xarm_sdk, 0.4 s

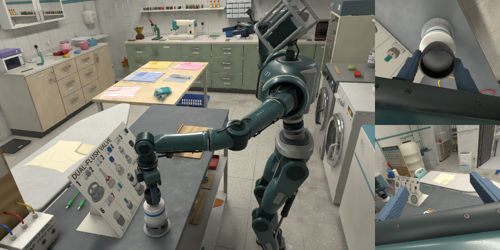R 338 -269 572, 84 55 -7, 55 -84 3, 110. L 480 621 165, 0 0 -100, -64 77 0, 57. Base. Camera 125 1288 817, 26 -85 -46, -96 -27 -6
right.set_servo_cartesian([337.8, -268.5, 572.3, 157.3, -85.7, 55.9])
right.set_gripper_position(850)
left.set_servo_cartesian([479.6, 620.7, 165.4, 180.0, 0.2, -140.0])
left.set_gripper_position(440)
base.move(0.0, 0.0, 0.0)

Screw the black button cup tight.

right.set_servo_cartesian([338.9, -267.3, 572.4, 157.3, -85.7, 55.9])
left.set_servo_cartesian([478.6, 622.3, 158.4, 180.1, 0.2, -140.0])
left.set_gripper_position(556)
base.move(0.0, 0.2, 0.0)
